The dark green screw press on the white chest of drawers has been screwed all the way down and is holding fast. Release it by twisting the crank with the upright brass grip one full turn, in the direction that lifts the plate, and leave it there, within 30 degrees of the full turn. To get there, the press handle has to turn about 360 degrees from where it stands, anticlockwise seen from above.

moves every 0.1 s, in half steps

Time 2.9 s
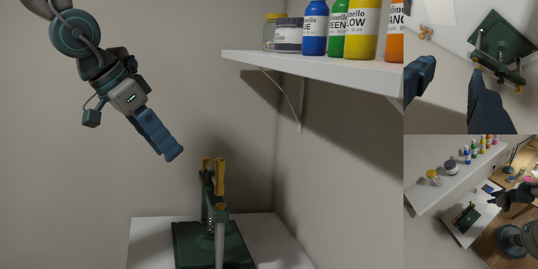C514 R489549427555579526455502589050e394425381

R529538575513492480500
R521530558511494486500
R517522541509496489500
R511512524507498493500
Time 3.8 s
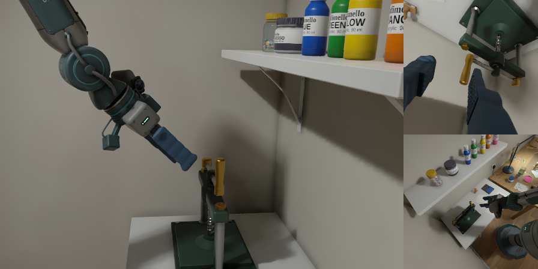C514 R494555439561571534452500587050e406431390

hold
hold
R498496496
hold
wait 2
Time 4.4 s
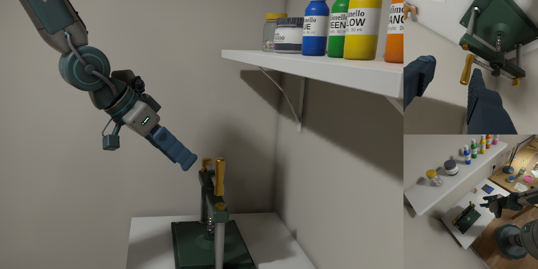C514 R494555438561571534452500587050e406431389

R508504510
R518512523
R533522537
R544526546
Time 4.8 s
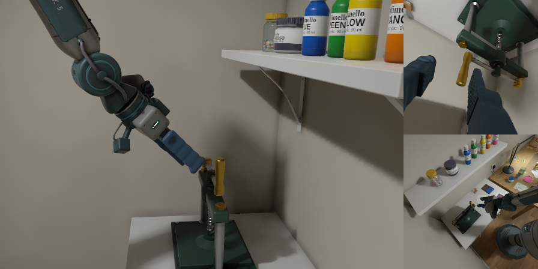C514 R499559444561572534452500587050e410433393

R553526547500498500500
R557524545
R554518534
R546512524
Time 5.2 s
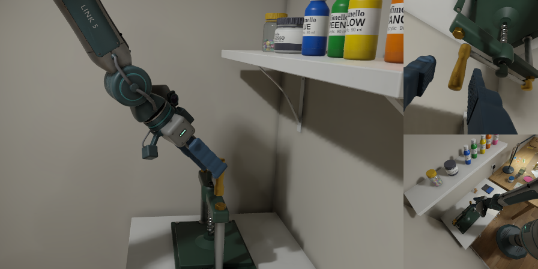C514 R510564453560572534451500587050e420440400

R536504513
R527500505
R514498500
R506498499
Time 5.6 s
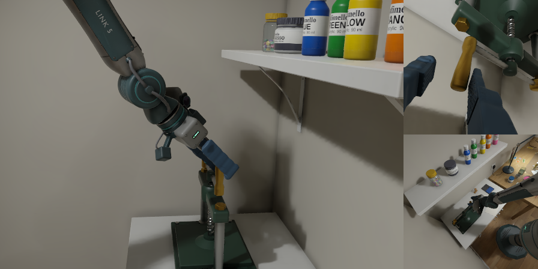C514 R515565454561572534451500587050e424443401

hold
hold
hold
R499496494500498500460
R501498491500498500460
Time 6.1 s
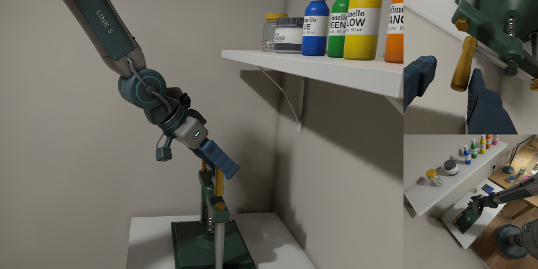C514 R515565454560572535450500587042e424444401

R503498492500500500460
R500498496500502500469
hold
hold
R507496497
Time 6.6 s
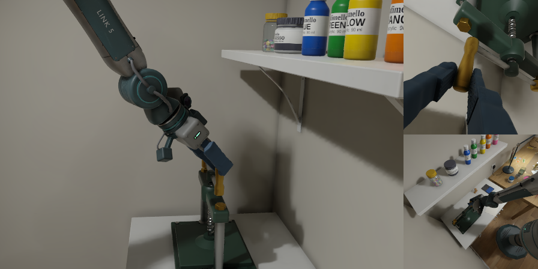C514 R516565454560572535450500587021e424444401

R514496497501502498500
R528496496
R542496498502504497500
R552496504
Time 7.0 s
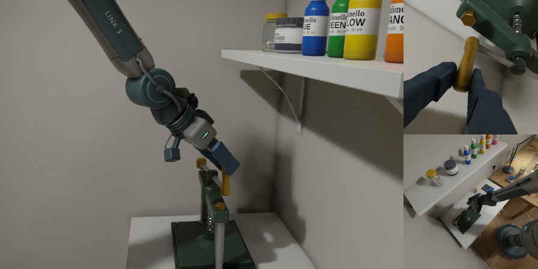C514 R519565454560571536449500586022e427445401

R556494512503504495500
R558494520
R556494528504502493500
R551494535504502493500
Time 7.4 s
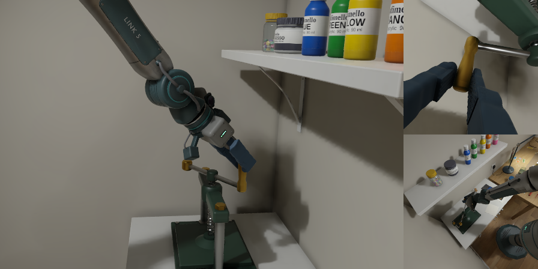C514 R530565460562570536449500586022e431450403

R546494540505500492500
R541492547505500492500
R534492552504498493500
R524492555504496493500
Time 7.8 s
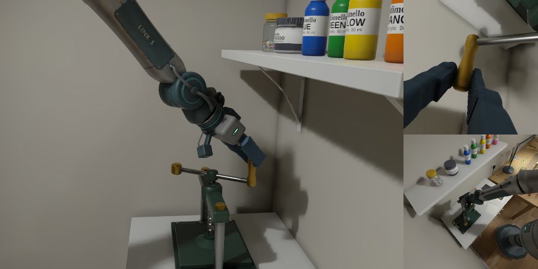C514 R535565469563567539448500585022e435455407

R517492560504496493500
R508494562504496493500
R498494563505492496500
R490494565502492497500
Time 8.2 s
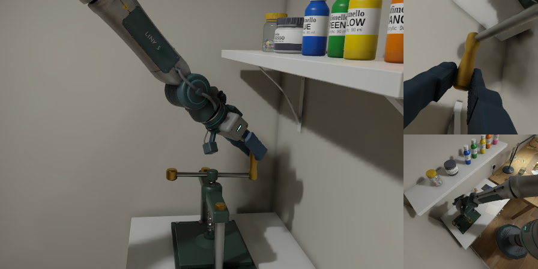C514 R538564480563564543444500583022e436459412

R482494559502494497500
R473494558503494499500
R467496557503494499500
R460496553500494500500
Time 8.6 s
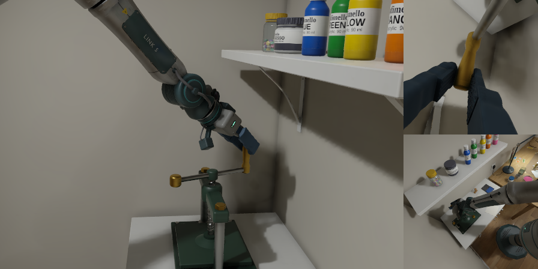C514 R534564491562563547440500580021e434461417

R455496550500494500500
R450496542502494501500
R446496537501492503500
R443498530499494502500
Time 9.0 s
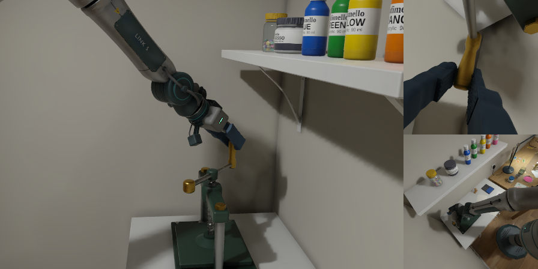C514 R524564501559563551434500576022e431460420

R439498526498494503500
R436498519498496503500
R435498514497496505500
R434498504497496505500
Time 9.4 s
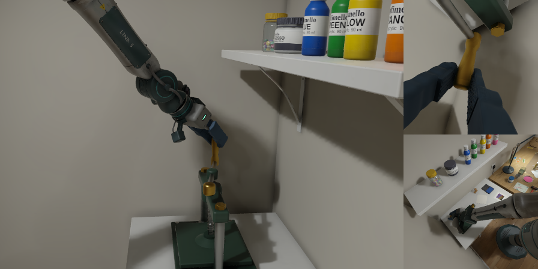C514 R513564504555565551432500573021e426457422

R432498500497494505500
R434498489497496505500
R431500483497498505500
R438500475497498505500
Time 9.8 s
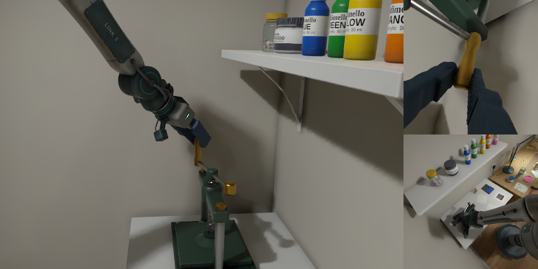C514 R503564503552567552429500571022e421452420

R439500469
R443500462499500506500
R448500455495502504500
R455500448494504506500
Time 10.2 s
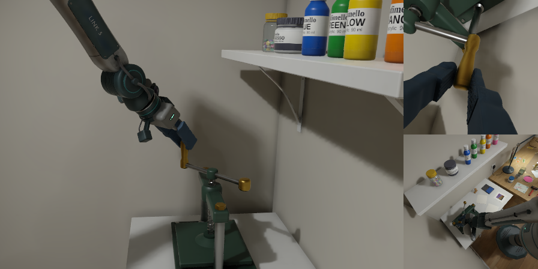C514 R492563495550570551428501570022e416446417

R461500442
R471500441497504505500
R478500437495506504500
R488500433495510504500
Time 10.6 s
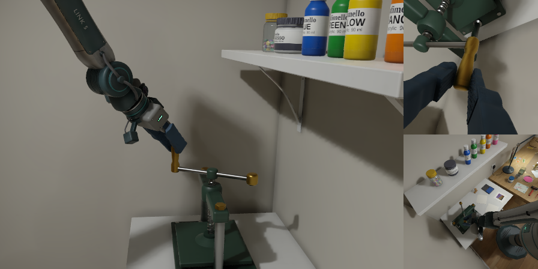C514 R487563485549572549429500571021e413442412

R495500433498510503500
R504500429498512503500
R516500430498514503500
R527500434499514502500
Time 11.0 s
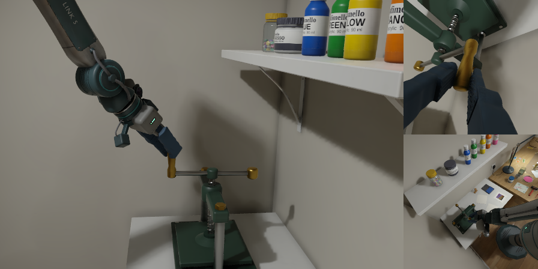C514 R486563474550573547432500573022e412439407

R538500436499518502500
R544500440500518500500
R548502450500514500500
R550502458501514498500
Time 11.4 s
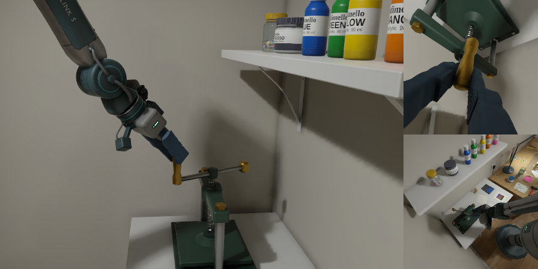C514 R491563463553573543438500578021e413437402

R555502461500516500500
R557502465500514500500
R557502470501512498500
R560502472502512497500
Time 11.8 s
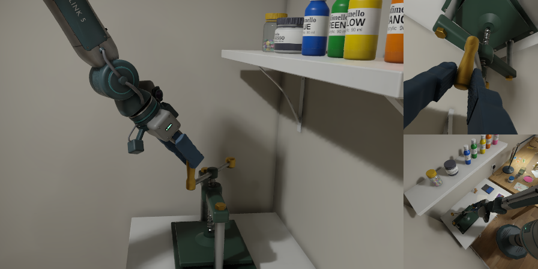C514 R501563456557573538444500583022e416438400

R560502476502512497500
R562502480501510498500
R562502484501510498500
R553502491502508497500
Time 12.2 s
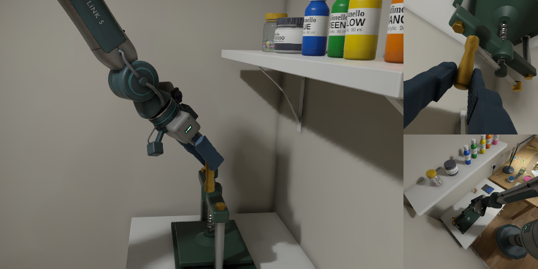C514 R512563454559572535449500586021e421441399

R544502494
R524502496
hold
hold
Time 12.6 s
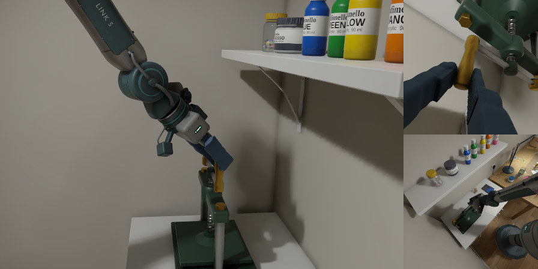C514 R516562454560572535449500586021e423443400

R503502495
hold
R499498497500500500500
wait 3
R497496498
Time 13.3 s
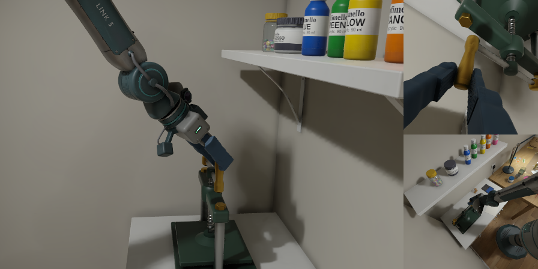C514 R516562454560572536449500586021e423442400

hold
hold
hold
R498496496500500500528
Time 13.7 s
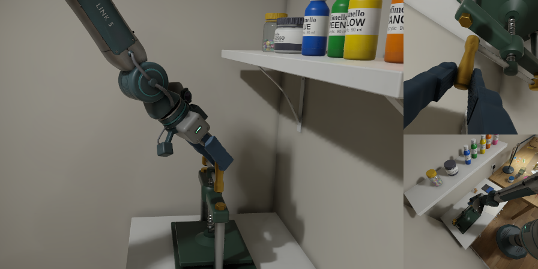C514 R516562454560572535449500586021e423442400

R500500496501502498500
R502502497501504498500
R502502497
hold
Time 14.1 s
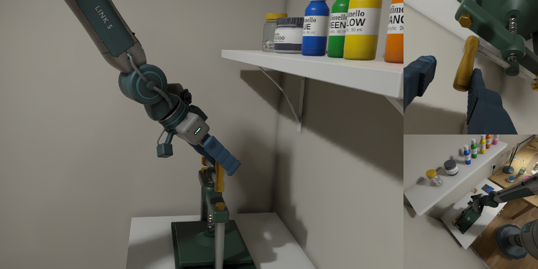C514 R516563454561571535450500587050e423443400

R498498499
R494498499
R482496498
R465492495
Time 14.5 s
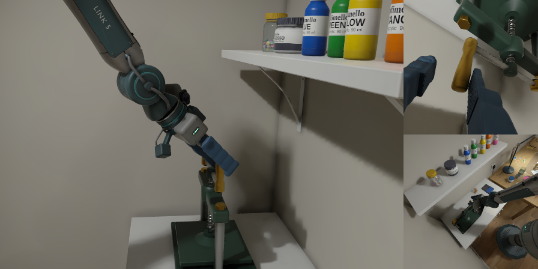C514 R514563454561571535450500587050e423442400

R448484489500498500500
R436476481
R426462470500498500500
R417450462500498500500
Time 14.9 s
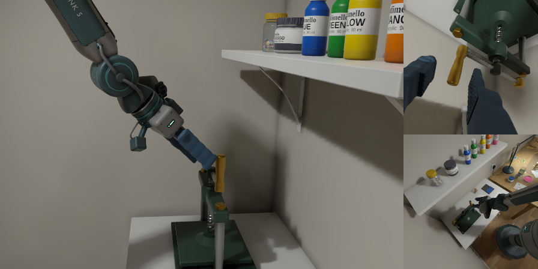C514 R501558449561571535450500586050e414436397

R416442457
R422440458500496500500
R439450466
R457464475
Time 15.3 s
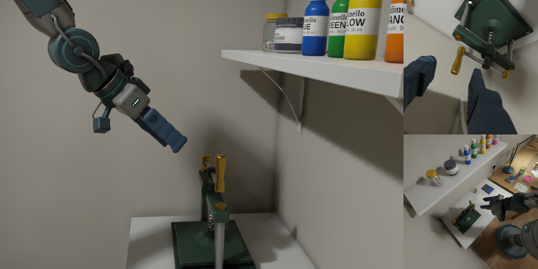C514 R487547442560571537448500585050e398427387

R477480488
hold
R498498499
hold
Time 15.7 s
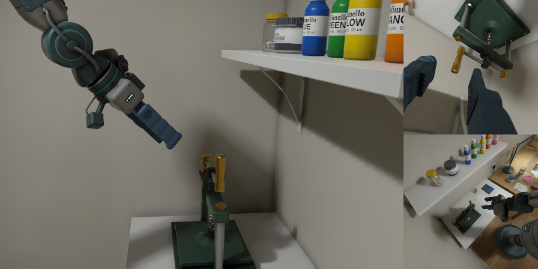C514 R486546441560571537448500585050e395426385

hold
hold
hold
hold
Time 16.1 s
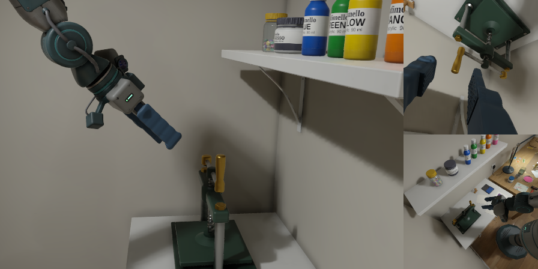C514 R486546441560571536448500585050e395426385

hold
hold
hold
hold
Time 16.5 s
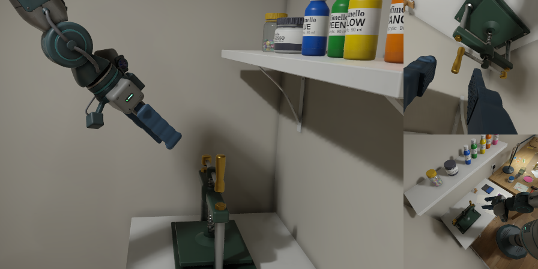C514 R486546441560571536448500585050e395426385

done
